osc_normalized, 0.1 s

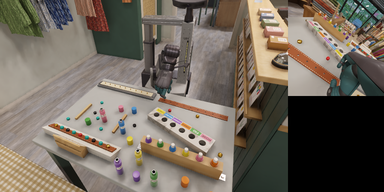R 551 165 38, 0 5 -100, 99 -15 0, 19, tips 16 21 105, 17 74 106, 6 36 87, -9 31 79, -18 32 70. Base. Camera 1221 309 581, -73 -29 -62, -34 94 -5

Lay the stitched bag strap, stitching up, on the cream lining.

[0.017, 0.119, -0.009, -0.023, 0.005, -0.001, 0.59, 0.000, 0.000, 0.000, 0.000, 0.000, 0.000, 0.000, 0.000, 0.000, 0.000, 0.000, 0.000, 0.000, 0.000, 0.000, 0.000, 0.000, 0.000]
